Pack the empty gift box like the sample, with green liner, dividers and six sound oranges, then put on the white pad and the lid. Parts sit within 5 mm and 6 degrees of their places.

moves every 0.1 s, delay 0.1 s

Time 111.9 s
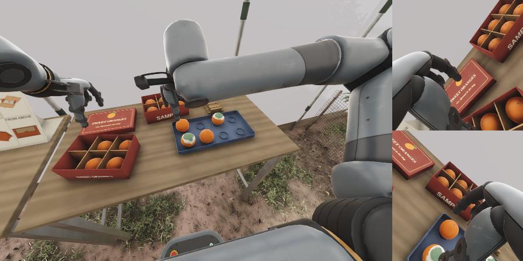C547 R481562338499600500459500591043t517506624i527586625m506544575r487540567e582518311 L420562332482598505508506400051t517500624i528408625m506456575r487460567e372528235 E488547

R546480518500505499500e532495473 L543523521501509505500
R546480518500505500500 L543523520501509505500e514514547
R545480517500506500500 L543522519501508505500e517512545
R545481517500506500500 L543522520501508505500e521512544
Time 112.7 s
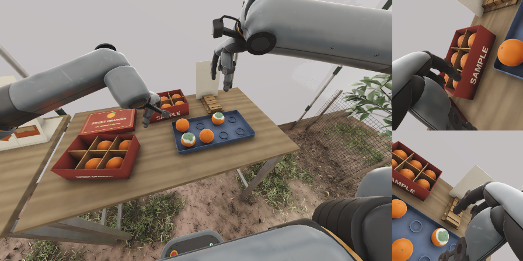C547 R521544353500600500475500597043t517506624i527586625m506544575r487540567e605517288 L457581350468594513481507402051t517500624i528408625m506456575r487460567e387541276 E488547

R533486512500504499500 L542522520501508505500
R523490509500503499500 L542522520501508505500
R511495505 L541522520501508505500
L538521519501508504500
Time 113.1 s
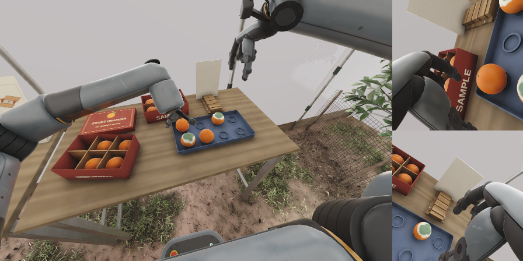C547 R533539358500600500480500598043t517506624i527586625m506544575r487540567e609518283 L473590358463591517470506405051t517500624i528408625m506456575r487460567e401545290 E488547

R500500500 L530516515501507503500
L520511510501505502500e518508508
L510505505
hold
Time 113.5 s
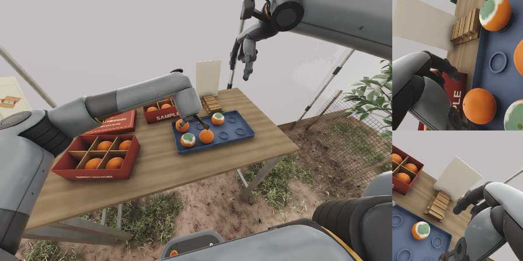C547 R534540358500600500480500598043t517506624i527586625m506544575r487540567e609518282 L487598364459589522460505408051t517500624i528408625m506456575r487460567e414549296 E488547

R499500499 L499501500
L499500500500500500500
L499501501
L497508505
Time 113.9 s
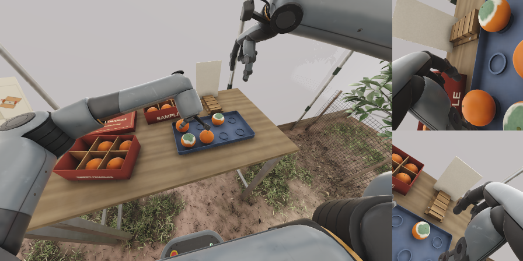C547 R534540358500600500480500598043t517506624i527586625m506544575r487540567e610518282 L488599365459589522460505408051t517500624i528408625m506456575r487460567e415550297 E488547

L494517509
L492522510
L490523509
L490522506
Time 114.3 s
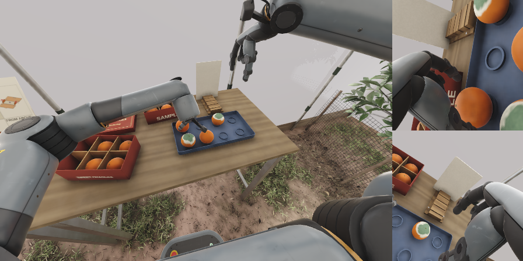C547 R534540358500600500480500598043t517506624i527586625m506544575r487540567e610518282 L485605368459589522460505408051t517500624i528408625m506456575r487460567e414552296 E488547

L491518504
L495510502
hold
L500500500
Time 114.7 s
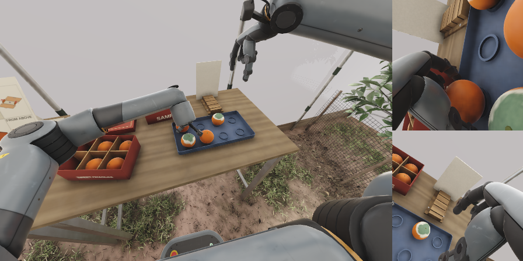C547 R534540358500600500480500598043t517506624i527586625m506544575r487540567e610518282 L482613370459589522460505408051t517500624i528408625m506456575r487460567e413555295 E488547

hold
hold
Lt500498500i500504500
Lt500496500i499506500
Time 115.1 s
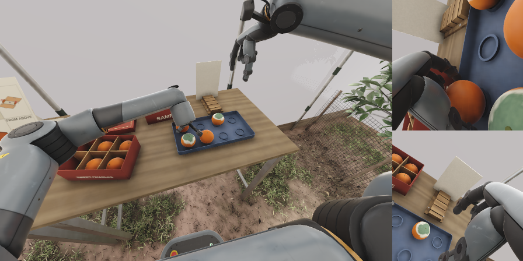C547 R534540358500600500480500598043t517506624i527586625m506544575r487540567e610518282 L482613370459589522460505408051t517500624i528408625m506456575r487460567e413555295 E488547

Li499506500
Lt500496500i499506500
Lt500496500i499506500
Li500501500
Lt500499500i500502500
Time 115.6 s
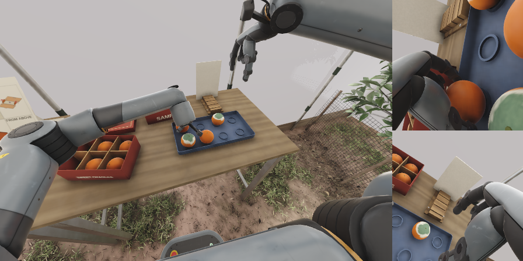C547 R534540358500600500480500598043t517506624i527586625m506544575r487540567e610518282 L482613370459589522460505408043t517496624i527415625m506456575r487460567e413555295 E488547

Lt500495500i499507500m500500498r500500498
Lt500490500i499512499m500500497r500500497
Lt500489500i499512499m500500497
L500498500t501488500i499512499m500500497r500500497
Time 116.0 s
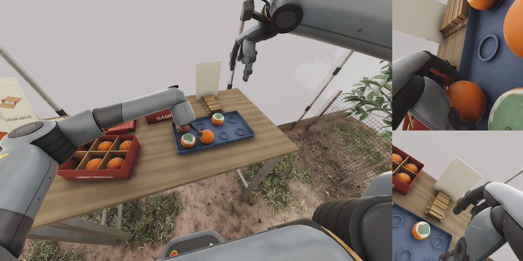C547 R534540358500600500480500598043t517506624i527586625m506544575r487540567e610518282 L482613370459589522460505408041t517495624i527417625m506456573r487460565e413555295 E488547

L500490500t501487500i499512499m500500497r500500497
L500479500m500500497r500500497
L500472499m500500497r500500497e497492500
L498469499
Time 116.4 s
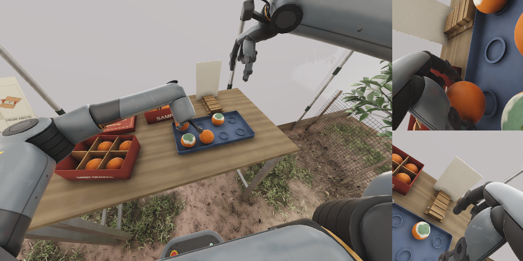C547 R534540358500600500480500598043t517506624i527586625m506544575r487540567e610518282 L482607370459589522460505408040t516494624i527418625m506456569r487460561e413553295 E488547

L488467497501496498500t502488500m500500497r500499497
L476465495501491496500
L464472490501486495500
L458479486501484494500m500500497r500499498
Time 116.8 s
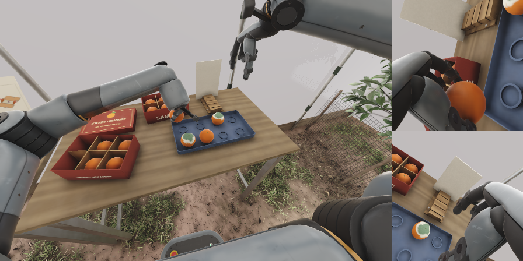C547 R534539358500600500480500598043t517506624i527586625m506544575r487540567e609518282 L477594369461590521466507406040t516493624i527418625m506456566r487459558e408547293 E488547

L455485484501483494500
L454488483501483494500
L454490483501483493500e472499476
L454491483500483493500
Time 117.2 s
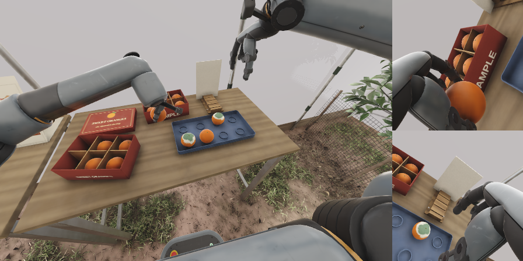C547 R534539358500600500480500598043t517506624i527586625m506544575r487540567e609518282 L455586361466593513494512401040t516493624i527418625m506456563r487458556e395544285 E488547

L453493483500482493500
L453494483501482493500
L453496483501483494500
L453497483500483494500
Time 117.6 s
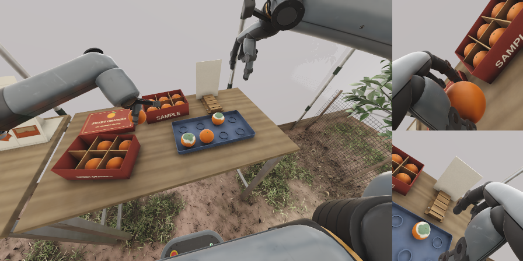C547 R534539358500600500480500598043t517506624i527586625m506544575r487540567e609518282 L435583354474596506522512403040t516493624i527418625m506456563r487458556e384543272 E488547

L453498483500483493500
L454500483501483493500
L453501483501483494500
L453502482500483494500
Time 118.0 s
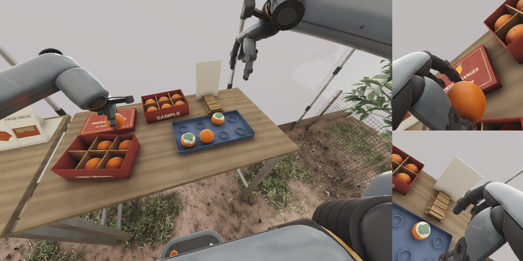C547 R534539358500600500480500598043t517506624i527586625m506544575r487540567e610518282 L415583346483599502547509412040t516493624i527418625m506456563r487458556e376540257 E488547

L453503482500483493500
L454505483501483493500
L455506483501483494500
L458508484500484494500
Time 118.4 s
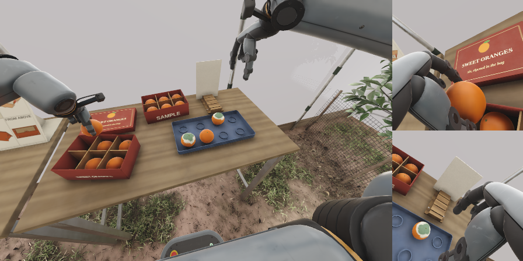C547 R534539358500600500480500598043t517506624i527586625m506544575r487540567e609518282 L395585339494600500568504427040t516493624i527418625m506456563r487458556e372536243 E488547

L468508487500488495500
L479507490500492496500
L490504494500495498500
hold
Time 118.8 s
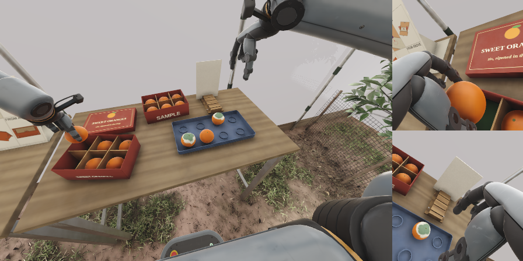C547 R534539358500600500480500598043t517506624i527586625m506544575r487540567e610518282 L382589333501600499580499439040t516493624i527418625m506456563r487458556e371534234 E488547

hold
hold
hold
hold
L500510500
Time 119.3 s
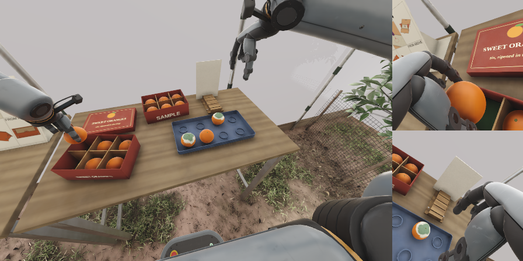C547 R534539358500600500480500598043t517506624i527586625m506544575r487540567e609518282 L382589333501600499580499440040t516493624i527418625m506456563r487458556e371534234 E488547

L499521500
L499527500
L499526500
L500522500
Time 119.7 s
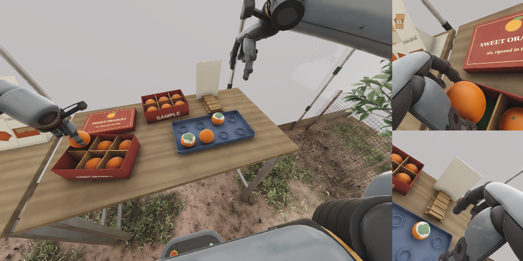C547 R534539358500600500480500598043t517506624i527586625m506544575r487540567e609518282 L382597333501600499580499440040t516493624i527418625m506456563r487458556e371536235 E488547

L500516499
L501508500
hold
L500502500
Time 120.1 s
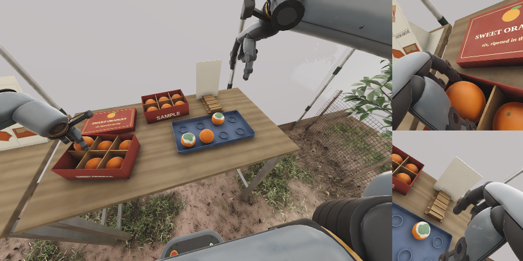C547 R534539358500600500480500598043t517506624i527586625m506544575r487540567e609518282 L382603333500600500580499440040t516493624i527418625m506456563r487458556e371538236 E488547

hold
L500501500t502491500i499509500m500499500r500499500
Lt501497500i500503500r500499500
Lt500501500i500499500m500501500r500501500
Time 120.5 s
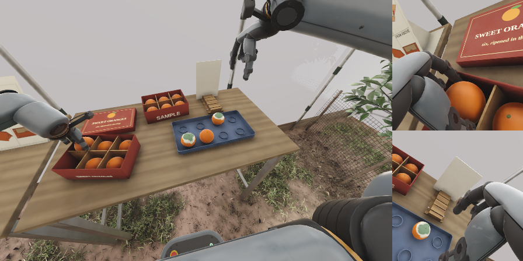C547 R534539358500600500480500598043t517506624i527586625m506544575r487540567e609518282 L382604333500600500580499440040t516493624i527418625m506456563r487458556e371538235 E488547

Lt500501500i500499500m500501500r500501500
Lt500502500i500498500
Lt500502500i500497500
hold
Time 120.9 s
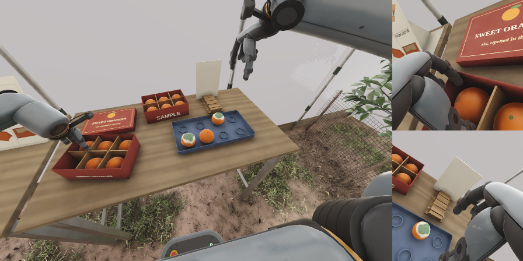C547 R534539358500600500480500598043t517506624i527586625m506544575r487540567e609518282 L382604333501600499580499440042t516495624i527417625m506456563r487458556e371538235 E488547

Li500496499
L500499501
L500491501
L500481501t500502500i500495500
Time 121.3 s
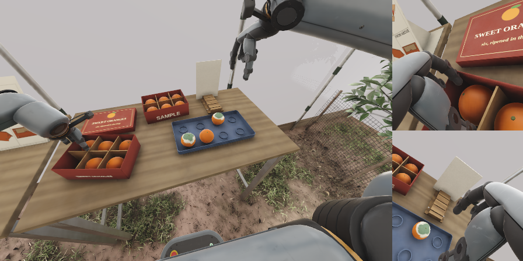C547 R534539358500600500480500598043t517506624i527586625m506544575r487540567e609518282 L382604333501600499580499440042t516496624i527417625m506456563r487458556e371538236 E488547

L500474500i500498500
L501471499500501500500t500501500i500498501m500500503r500500502
L500473499t501499500m500500506r500501505
L500477500t501498500m500500509r500500507
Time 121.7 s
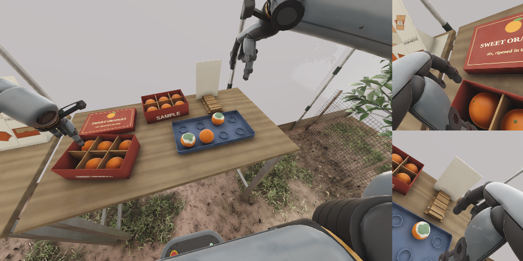C547 R534539358500600500480500598043t517506624i527586625m506544575r487540567e609518282 L382594333501600499580499440047t516498624i527412625m506456564r487458557e371535234 E488547

L500488500m500500506r500501506
Lm500500505r500501505
Lm500500503
Lr500500502
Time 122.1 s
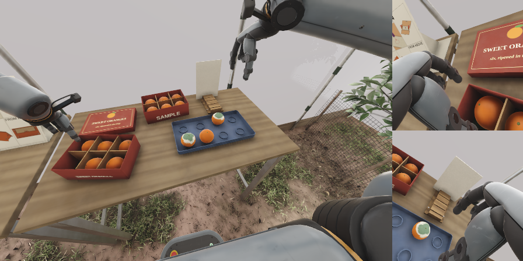C547 R534539358500600500480500598043t517506624i527586625m506544575r487540567e609518282 L382588333501600499580499439045t517496624i527411625m506457573r487460565e371533233 E488547

L500499500
R500496500e500495499 L500496500r500500501e500496500
R500490500e500489499 L500490500e500490500
R500483500e500483499 L500483500e500483500
R500478499e500480500 L500478499e500480500
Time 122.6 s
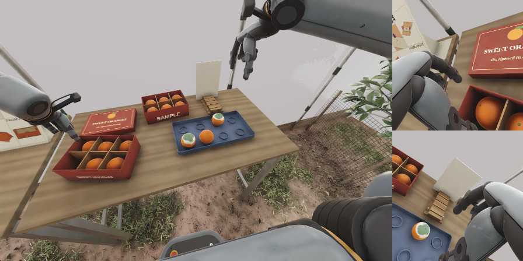C547 R534539358500600500480500598043t517506624i527586625m506544575r487540567e609517282 L382587333501600499580499439045t517496624i527411625m506457574r487460567e371533233 E488547

R500473499e499478501 L500473499e500478500
R501476500e500479501 L500476499e500479500
R500478500e500479500 L500478500e500478500
R500479500e500479500 L500480500e500479500
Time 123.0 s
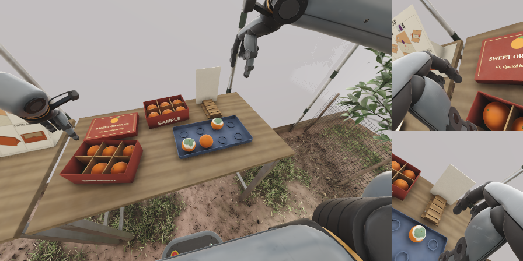C547 R534537358500600500480500598043t517506624i527586625m506544575r487540567e609517282 L382586333501600499580499440045t517496624i527411625m506457574r487460567e371533233 E488547

R500479500e500479500 L500479500e500479500
R500480500e500479500 L500479500e500479500
R500480500e500479500 L500480500e500479501
R500479500e500479500 L500479500e500479500
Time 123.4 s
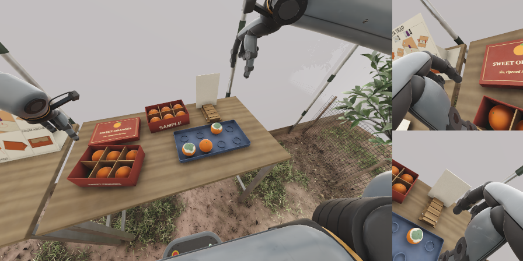C547 R534537358500600500480500598043t517506624i527586625m506544575r487540567e609517282 L382586333501600499580499439045t517496624i527411625m506457574r487460567e371533233 E488547

R500479500e500479500 L500479500e500479500
R500479500e500479500 L500479500e500479500
R500483500e501480499 L500483500e500480500
R500489500e501483498 L500489500e500484501
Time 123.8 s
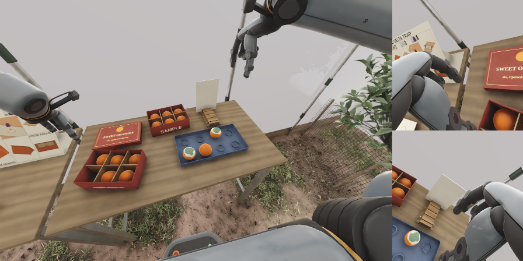C547 R534537358500600500480500598043t517506624i527586625m506544575r487540567e609517282 L382586333501600499580499440045t517496624i527411625m506457574r487460567e371533233 E488547

hold
hold
R500500500
hold
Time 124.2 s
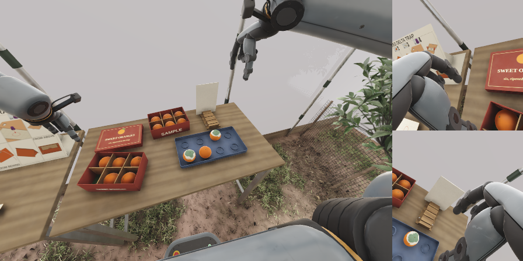C547 R534539358500600500480500598043t517506624i527586625m506544575r487540567e609517282 L382588333501600499580499440045t517496624i527411625m506457574r487460567e371533234 E488547

hold
L511503501500503500500t500504500i500497500
L524507502500507500500
L536511504500510500500
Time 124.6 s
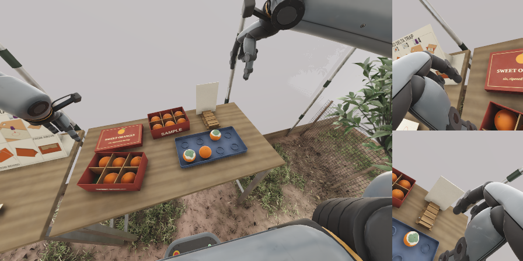C547 R534539358500600500480500598043t517506624i527586625m506544575r487540567e609517282 L384588333501600499579499438046t517496624i527411625m506457574r487460567e371533234 E488547

L544514506500513500500
L548515507500514500500
L549516506500515500500
L549516506500515500500
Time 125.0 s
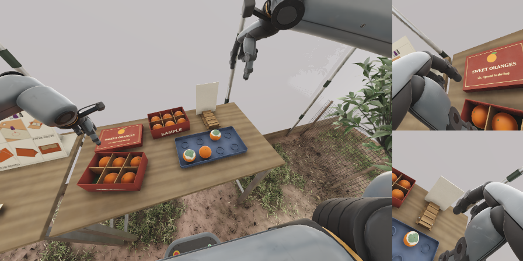C547 R534539358500600500480500598043t517506624i527586625m506544575r487540567e609517282 L402594335500600499566499425050t517499624i528409625m506457574r487460567e371538240 E488547

L549515506500514499500
L550515506500514499500
L550516507500515500500
L549516507500515500500
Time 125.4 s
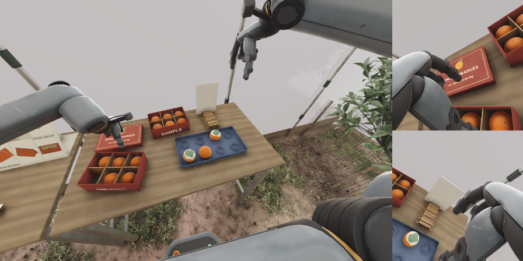C547 R534539358500600500480500598043t517506624i527586625m506544575r487540567e609517282 L423601338501600499548498412050t517500624i528409625m506457574r487460567e373545251 E488547

L549516506500515500500
L549515506501514499500
L549515506501514499500
L549515506500515500500
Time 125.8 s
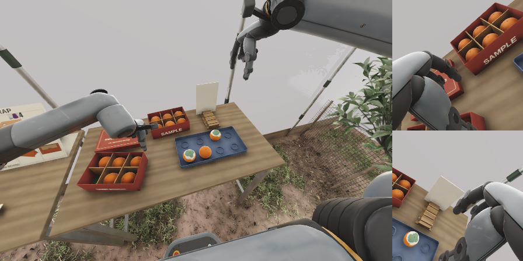C547 R534539358500600500480500598043t517506624i527586625m506544575r487540567e609517282 L445608341500600499527499404050t517500624i528409625m506457574r487460567e379553264 E488547

L549515506500515500500
L549516506500514499500
L549516506501514499500
L549515506501515500500
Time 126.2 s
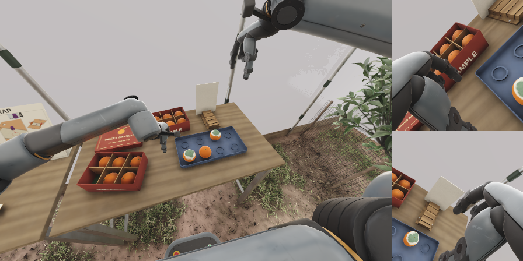C547 R534539358500600500480500598043t517506624i527586625m506544575r487540567e609517282 L467615343500600498506498400050t517500624i528409625m506457574r487460567e389560276 E488547

L549515506500515500500
L549515506500514499500
L549515506501514499500
L547515506501514499500
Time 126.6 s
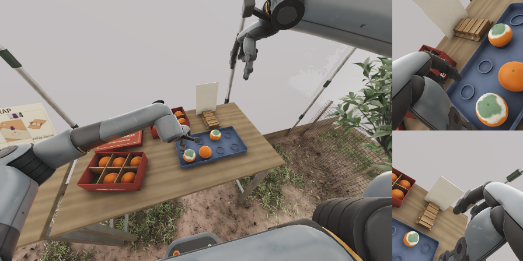C547 R534539358500600500480500598043t517506624i527586625m506544575r487540567e609517282 L486620346500600498486498401050t517500624i528409625m506457574r487460567e402565287 E488547

L544514506500513499500e531511513
L535511505500511499500e526510509
L524508503501508500500
L512504501
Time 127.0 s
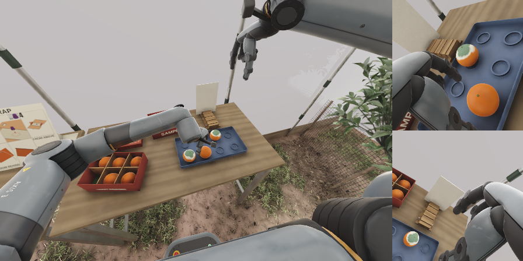C547 R534539358500600500480500598043t517506624i527586625m506544575r487540567e609517282 L507628348500600498464498407050t517500624i528409625m506457574r487460567e415569293 E488547

L503501500
L499499500500500499500
hold
hold
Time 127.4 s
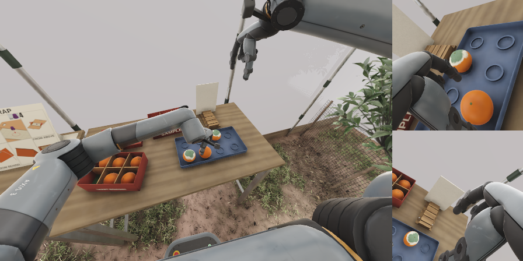C547 R534539358500600500480500598043t517506624i527586625m506544575r487540567e609517282 L510629349500600499461499408050t517500624i528409625m506457574r487460567e417570294 E488547

L500511505
L501521509
L501526507
L500526503
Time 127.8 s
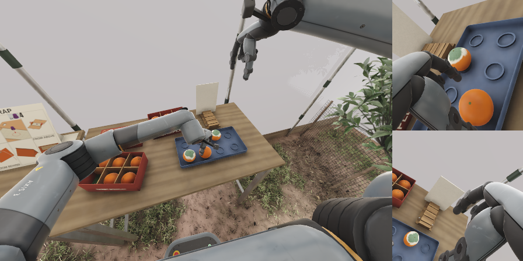C547 R534539358500600500480500598043t517506624i527586625m506544575r487540567e609517282 L510633351500600499461499408050t517500624i528409625m506457574r487460567e419571294 E488547

L499525501
L500521500
L500513499
hold
